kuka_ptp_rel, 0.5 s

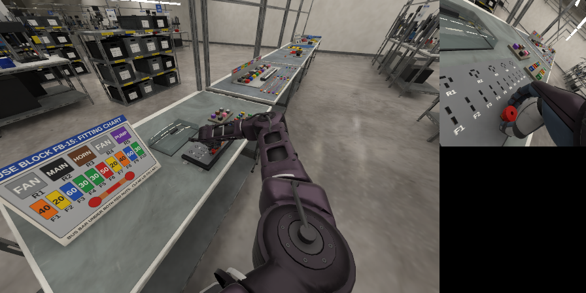R joints 85 64 -112 81 51 -65 100, 516 -471 54, 0 0 -100, 43 -90 0, 32, tips 13 17 105, 20 62 106, 5 62 105, -9 34 52, -18 33 47. Torso joints 759. Base. Head -49 41. Camera 107 -66 588, 50 -56 -66, -75 -66 0

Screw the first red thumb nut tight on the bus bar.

PTP_REL {A1 1.84, A2 7.82, A3 -3.54, A4 0.86, A5 7.18, A6 28.15, A7 -41.05}
GRIP(30.9)
SET_ring({ring_x 0.1, ring_y 0.2, ring_z 3.2})
SET_little({little_x 0.6, little_y -0.4, little_z 1.5})
SET_torso({t1 1.0})
